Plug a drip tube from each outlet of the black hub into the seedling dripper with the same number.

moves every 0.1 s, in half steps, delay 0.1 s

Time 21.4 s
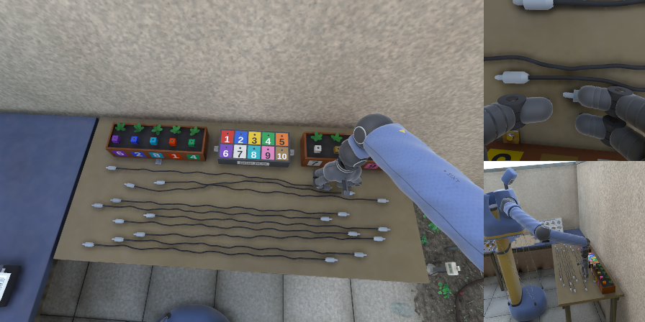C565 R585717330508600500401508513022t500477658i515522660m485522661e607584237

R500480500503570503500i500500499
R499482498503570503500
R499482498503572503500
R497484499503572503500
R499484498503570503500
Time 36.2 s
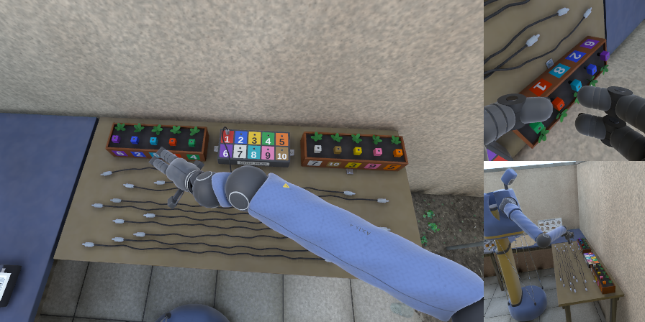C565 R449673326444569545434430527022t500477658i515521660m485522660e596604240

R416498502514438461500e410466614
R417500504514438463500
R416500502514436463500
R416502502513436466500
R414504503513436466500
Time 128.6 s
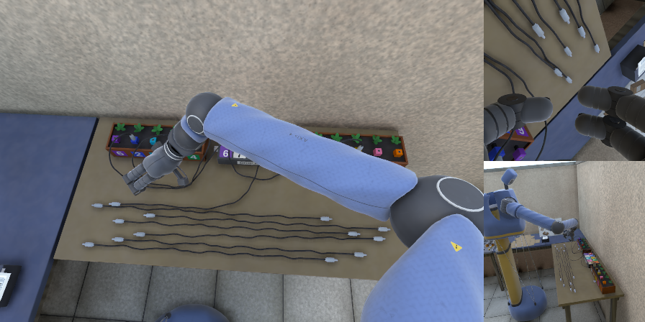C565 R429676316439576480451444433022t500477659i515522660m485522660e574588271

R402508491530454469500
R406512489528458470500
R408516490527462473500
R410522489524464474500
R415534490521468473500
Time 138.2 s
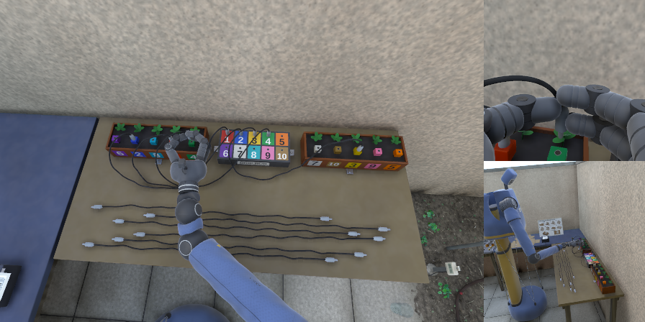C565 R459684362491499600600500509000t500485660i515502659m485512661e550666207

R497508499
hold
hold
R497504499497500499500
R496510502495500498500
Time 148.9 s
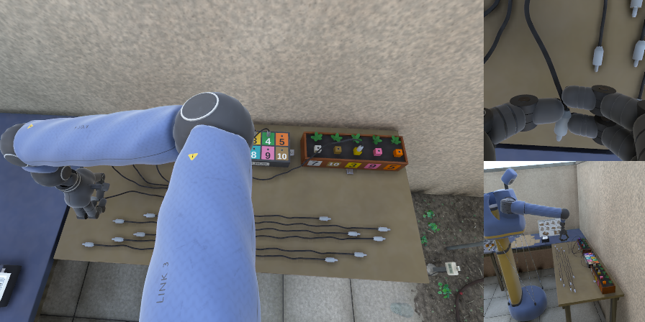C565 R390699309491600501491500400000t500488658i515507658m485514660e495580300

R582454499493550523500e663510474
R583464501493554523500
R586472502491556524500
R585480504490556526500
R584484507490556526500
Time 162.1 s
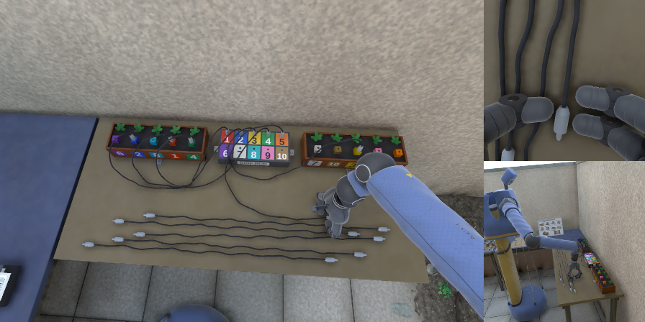C565 R577725301501600493488507599017t500479659i515519660m485519660e614594217

Rt500499500i500495500m500496500
Rt500502498i500498499m500498499
Rt500508496i500495497m500494497
Rt500514493i500491495m500490495
Rt500513494i500490496m500490495
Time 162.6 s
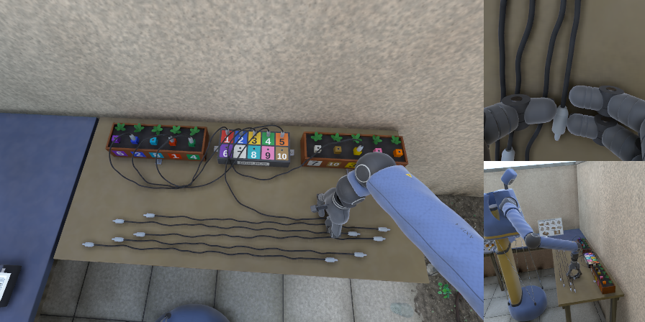C565 R577725301501600492488508599008t500483657i515513658m485513659e614595217

Rt500512494m500490495
R497498499m500490496
Rt500510495i500495498m500491497
Rt500508497i500497499m500492498
Rt500506498i500498500m500493499
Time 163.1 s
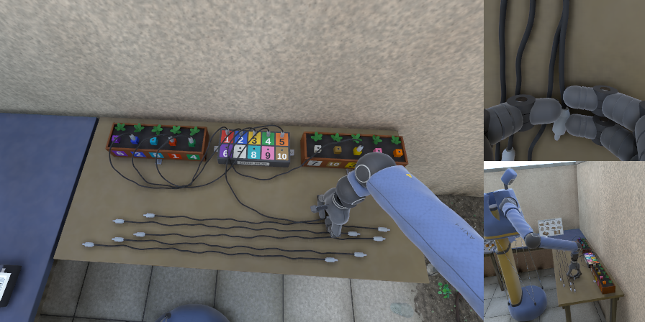C565 R577725301502600492488508599002t500486657i515508657m485512659e614594217

Rt500505498i500499500m500495499
R497498499m500494498
R497490497t500510495i500494497m500490496
R497476497t500514492i500491495m500487494
R499460498t500515491i500491495m500487493
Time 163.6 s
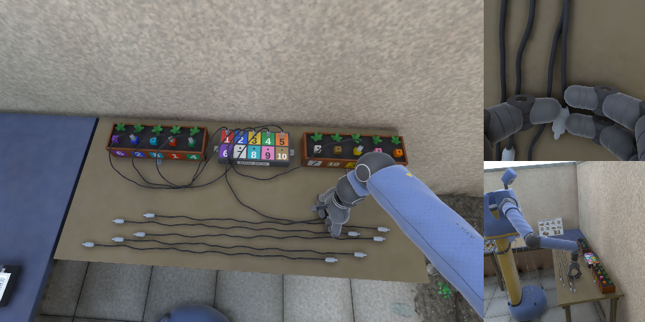C565 R577724301502600492488508599002t500485658i515509659m485512660e614594217

R500446500i500491495m500486493
R504424498501500502500t500515491e518460492
R510402498502502505500
R524386496505506515500
R535378495509510525500
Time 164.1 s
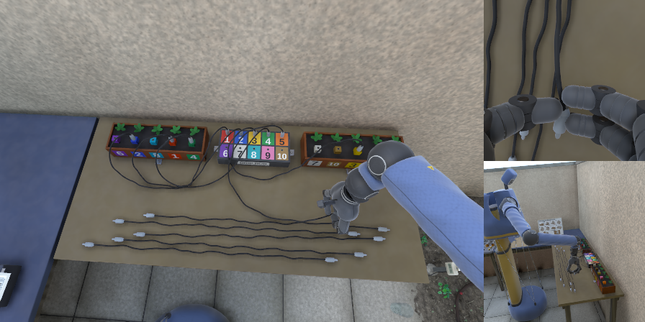C565 R578707301500600494489506599000t500487659i515507658m485512660e619585213

R547384497513514534500
R554398503515516539500
R559424509519514542500
R561444515520516541500
R562462517520516541500
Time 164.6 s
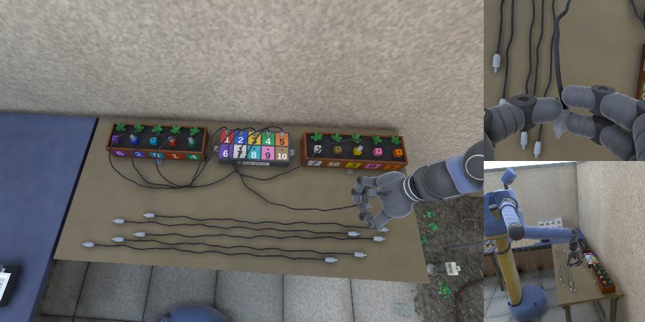C565 R590679302470595508501492600000t500487659i515507658m485512660e630567192

R560474517520516541500
R558482518522518541500
R558488518523518538500
R551494517523518533500
R543498514522518530500
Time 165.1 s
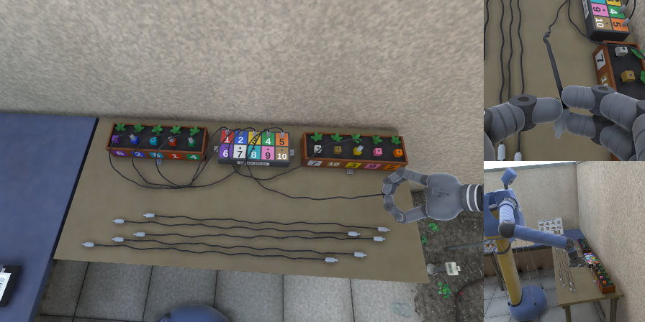C565 R606672308441575531521478595000t500487659i515507658m485512660e633560181

R538498512520516526500
R534500509517516523500
R530500509515516520500
R526500510514516518500
R523500512514516518500
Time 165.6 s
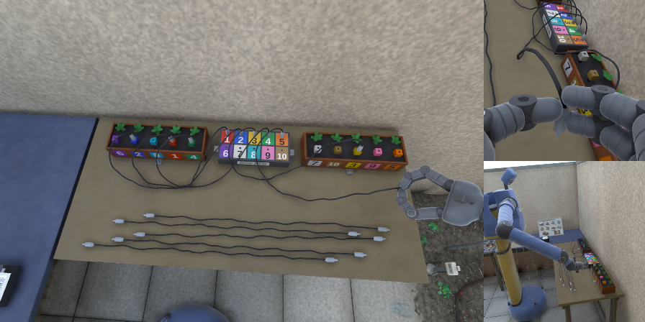C565 R616671312432554550540471587000t500487659i515506658m485512660e633562177

R522502510515516515500
R525500511515518515500
R524500514514520516500e495534498
R524502516514522516500
R524500520516526517500
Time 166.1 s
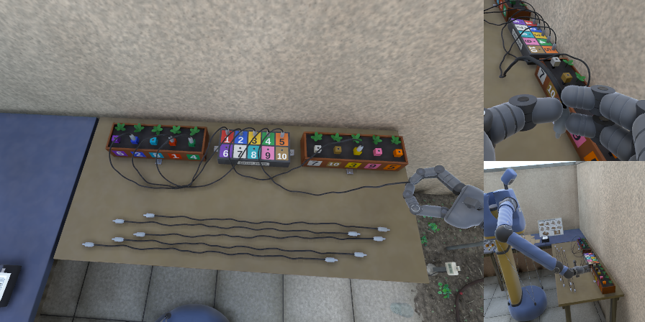C565 R623671317434537565557469576000t500487659i515506658m485512660e633568175

R529504527520536520500
R533504536520544522500
R532504543518548521500
R527502547514550518500
R521502548512550517500
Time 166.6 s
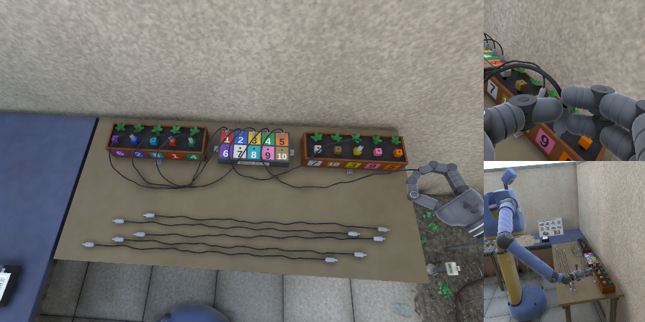C565 R632671327454515588583472548000t500487659i515506658m485512660e629583172

R515504548508548514500
R509506551505546511500
R507508556502544510500
R510518568501536508500e470568531
R510530572500526504500e463578549
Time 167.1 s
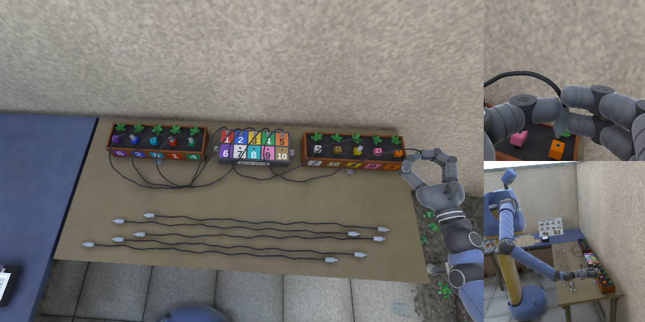C565 R638672342493506600598481508000t500487659i515506658m485512660e625597171

R507544556501516502500e461572546
R503552531e463562536
R499548513
R498538505
R496520502
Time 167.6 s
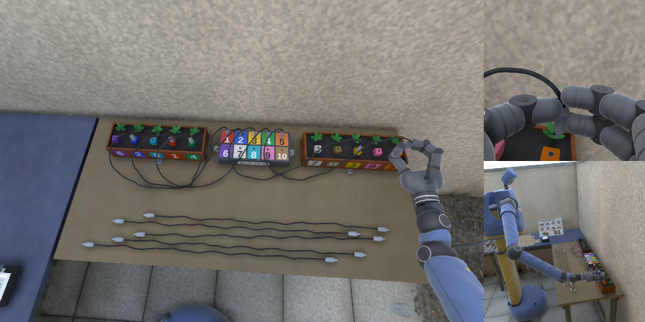C565 R640683354505505600599484496000t500487659i515506658m485512660e616613181

R497504499
hold
hold
R498506496495500502500
R497512497488502503500
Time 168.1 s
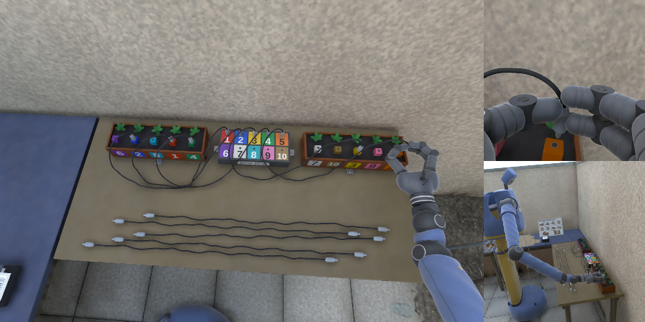C565 R640687355505506600599484496000t500487659i515506658m485512660e614616182

R497510499
R499506503
R500506504
R497504503
R496504500
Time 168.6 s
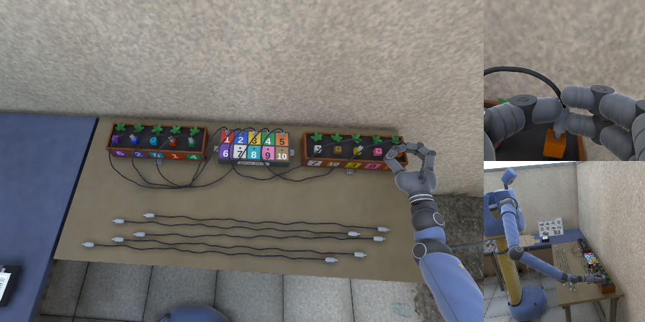C565 R640690356506510599599485495000t500487659i515506658m485512660e614615183

R497504497
R498506496
R498508496
hold
hold
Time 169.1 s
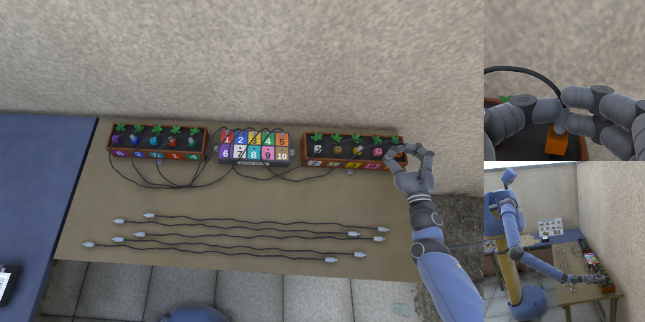C565 R640691356506510599599485495000t500487659i515506658m485512660e613616183

hold
R498510496
R498518495
R498524495
R498530495
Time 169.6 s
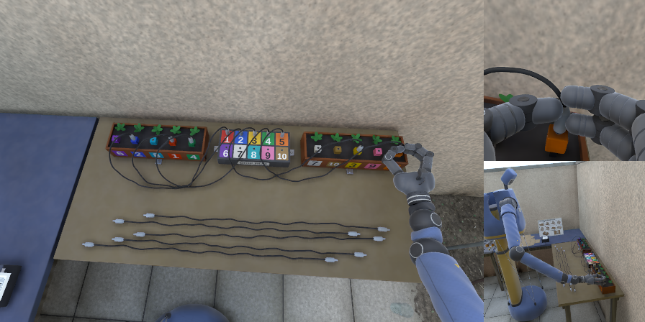C565 R640692356506510599599485495000t500487659i515506658m485512660e613617184

hold
R498522496498500501500
hold
hold
R498516496t500513492i500494497m500487494
R498510496t500504496i500503500m500496497
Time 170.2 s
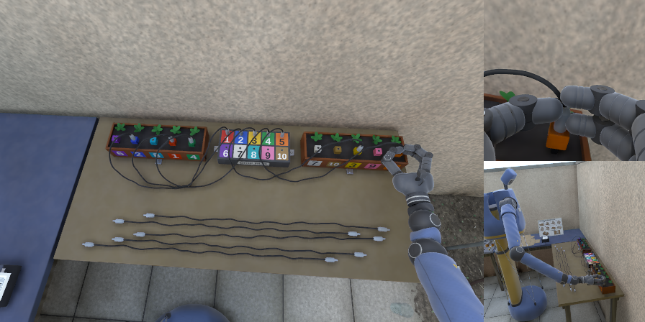C565 R640693356506510599599485495000t500487659i515506658m485512660e612619184

R498504496t500494499i500512502m500506499
R498500496t500490500i500515502m500509500
R498496496t500490501i500515502m500510500
R497488499t500494501i500507501m500506501
R497488497t500499500i500502500m500502500
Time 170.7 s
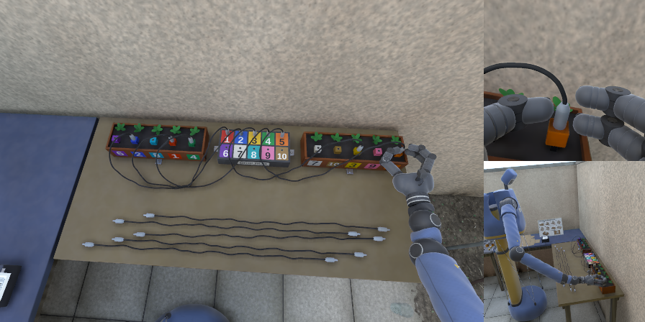C565 R640694355506511599599486495022t500477658i515521660m485521660e613618183

R497488493
R497488477e510484489
R497482458
R496470436500498500500
R494460422497494497500
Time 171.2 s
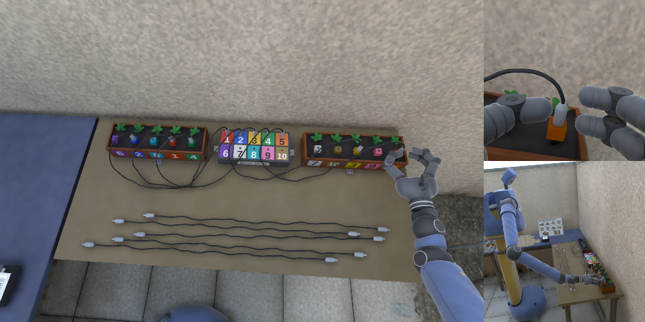C565 R640690349506511599599486495023t500477658i515522660m485522660e616613179

R497454425490482491500
R500454435479468487500
R500454441473460483500
R500452445471456478500
R496454445469456474500
